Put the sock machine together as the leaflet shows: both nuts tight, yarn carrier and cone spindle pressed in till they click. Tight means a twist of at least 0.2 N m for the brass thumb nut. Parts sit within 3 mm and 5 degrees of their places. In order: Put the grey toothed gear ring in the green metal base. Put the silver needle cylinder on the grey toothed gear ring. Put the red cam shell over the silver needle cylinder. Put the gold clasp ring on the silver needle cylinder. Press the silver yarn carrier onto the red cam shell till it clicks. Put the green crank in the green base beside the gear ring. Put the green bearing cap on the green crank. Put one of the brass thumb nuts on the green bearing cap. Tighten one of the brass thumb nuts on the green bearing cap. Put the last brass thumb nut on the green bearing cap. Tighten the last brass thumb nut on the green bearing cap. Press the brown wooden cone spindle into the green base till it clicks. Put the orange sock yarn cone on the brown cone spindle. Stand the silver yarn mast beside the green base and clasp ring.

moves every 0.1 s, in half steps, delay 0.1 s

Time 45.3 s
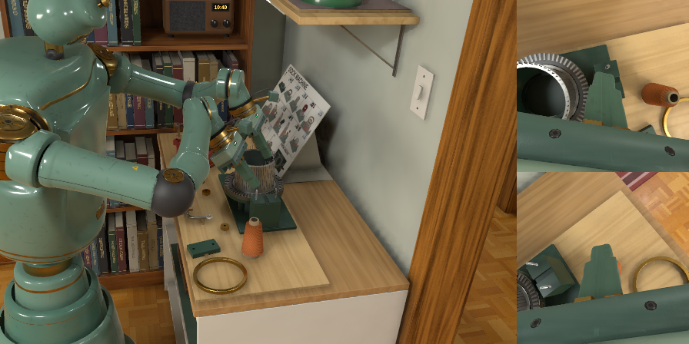C529 R506664535564576488479501402000e463633471 L514666576549587492480502402000e456650638

hold
hold
B500500503
B501500511
B502501523
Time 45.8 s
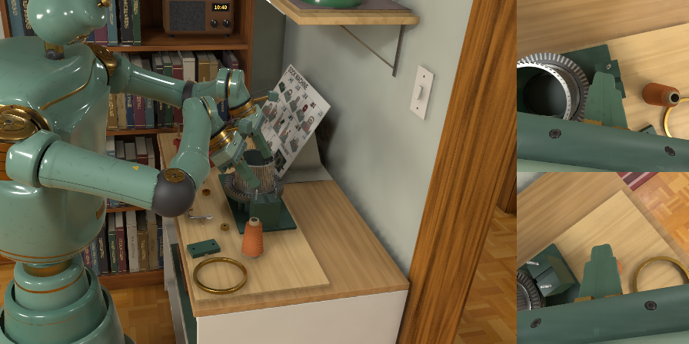C529 R506664536564576488480501402000e463633471 L514666577549587492481502402000e456650639

B503502535
B504502545
B504502554
B505503563
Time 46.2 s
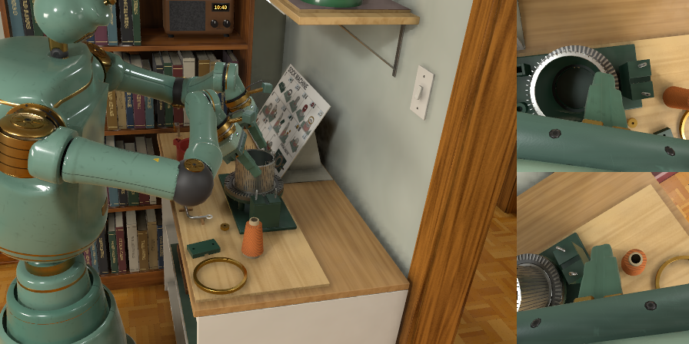C529 R507664552565576496492501400000e471633481 L510666595550587498492502400000e447650647

B506503569
B506503573
B506504575
B506504574
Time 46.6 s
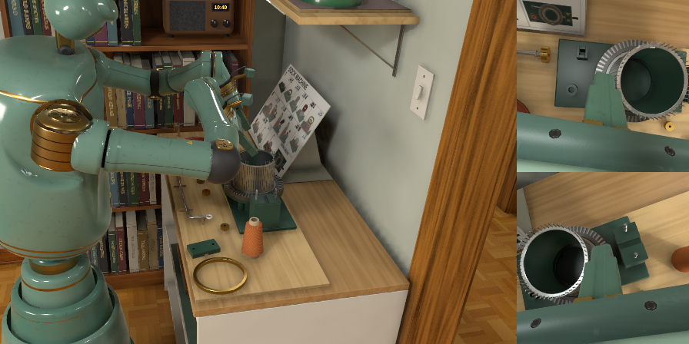C529 R505664583564576510513501401000e484633505 L498666625549587509514502401000e425650662

B505503573
B505503570
B505503564
B505502556
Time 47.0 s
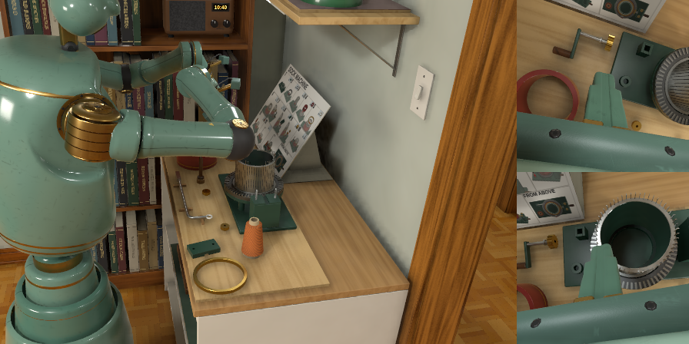C529 R496664609561576522532501405000e492633532 L481666648546587518533502406000e400650672

B504502546
B503502535
B502501524
B501500512
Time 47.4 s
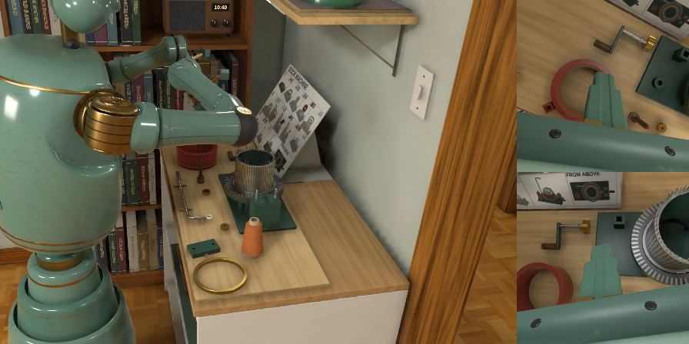C529 R486664628557576531546501411000e493633550 L465666665543587525547502412000e382650676

hold
hold
hold
hold
